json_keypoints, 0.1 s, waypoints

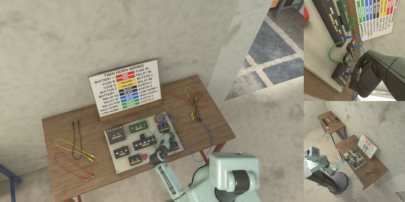R 504 -91 78, -3 -70 -72, 99 -13 8, 0, tips 23 43 129, 25 65 131, 8 54 75, -14 52 68. Base. Camera -64 308 1574, 52 -21 -83, -34 -94 3
{"arm": {"points": [507.6, -7.9, 163.8, 494.4, -90.1, 76.8, 514.1, -92.6, 78.4], "thumb": [22.9, 42.7, 128.7], "index": [25.0, 65.4, 131.2], "middle": [8.2, 54.3, 75.4], "ring": [-13.5, 51.9, 67.8]}, "base": [0.0, 0.0, 0.000]}

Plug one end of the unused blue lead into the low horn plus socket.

{"arm": {"points": [517.0, -14.8, 155.8, 503.2, -96.9, 68.8, 524.0, -99.6, 70.5], "thumb": [23.1, 46.8, 126.7], "index": [25.8, 60.8, 128.5], "ring": [-13.5, 51.8, 67.9]}, "base": [0.2, 0.0, 0.000]}
